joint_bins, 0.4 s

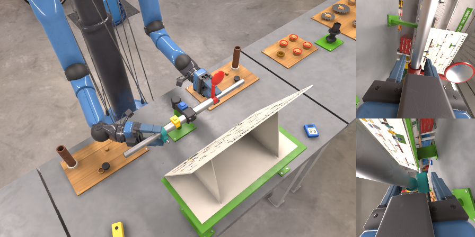R joints 10 15 73 92 -56 -2, 674 -135 157, 70 72 1, 1 0 -100, 73. L joints -10 3 96 -30 -17 120, 670 142 170, 99 -3 -10, 10 0 99, 47. Torso joints 759. Base. Camera 1190 -371 973, -52 33 -79, 60 80 -6

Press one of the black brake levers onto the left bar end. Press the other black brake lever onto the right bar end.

135 121 138 126 121 131 197 127 121 136 128 126 127 126 128 128 128 128
